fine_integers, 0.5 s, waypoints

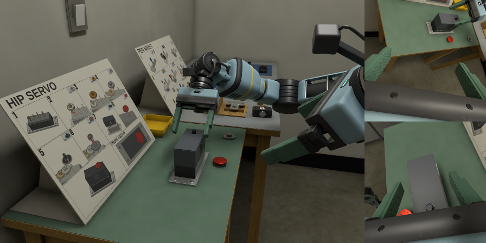R 622 -154 111, 10 75 -66, 99 -15 -1, 78. L 432 164 266, 53 -54 -65, -50 -82 27, 110. Base. Camera 520 582 447, 15 -91 -38, -99 -17 0
62159,-15421,11095,-18575,-15954,-8360,7772,43185,16383,26558,24492,-5302,9609,11000,0,0,0

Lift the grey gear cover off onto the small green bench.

62075,-15365,7219,-18250,-16312,-8157,7772,43168,16369,26566,24484,-5306,9608,11000,3,3,0
